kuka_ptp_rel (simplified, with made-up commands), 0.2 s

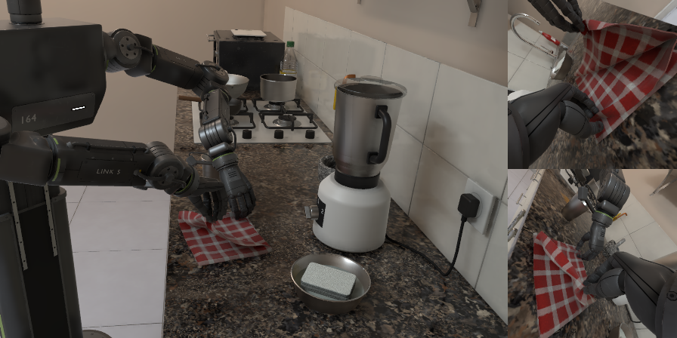R joints 82 17 -104 92 95 -26 -36, 473 123 88, 22 21 -95, -17 97 17, 0, tips 12 35 105, 19 43 106, 4 40 106, -11 38 102, -23 40 91. L joints 17 71 -47 126 30 -50 28, 424 272 16, 9 19 -98, -87 49 1, 15, tips 13 -26 104, 17 -53 105, 3 -53 105, -11 -54 102, -24 -55 92. Torso joints 823. Camera 1042 -517 569, -54 74 -40, 80 60 5

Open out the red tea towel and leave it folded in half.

R: GRIP(0.4)
L: GRIP(15.0)
